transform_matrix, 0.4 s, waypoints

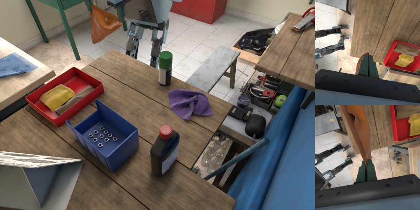R 433 -53 290, 7 12 -99, 96 -29 3, 3. L 488 146 298, -1 -11 -99, 97 -23 1, 2. Base. Camera 1273 636 750, -61 -25 -75, -37 93 -1
right matrix: 0.287 0.956 0.068 0.433 0.948 -0.293 0.120 -0.053 0.135 0.030 -0.990 0.290; gripper: 0.003
left matrix: 0.231 0.973 -0.015 0.488 0.966 -0.231 -0.113 0.146 -0.113 0.012 -0.993 0.298; gripper: 0.002
base: 0.000 0.000 0.000

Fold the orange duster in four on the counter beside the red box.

right matrix: 0.262 0.964 0.033 0.430 0.959 -0.264 0.105 -0.053 0.110 0.004 -0.994 0.295; gripper: 0.000
left matrix: 0.264 0.964 -0.022 0.484 0.959 -0.265 -0.104 0.146 -0.106 0.006 -0.994 0.295; gripper: 0.001
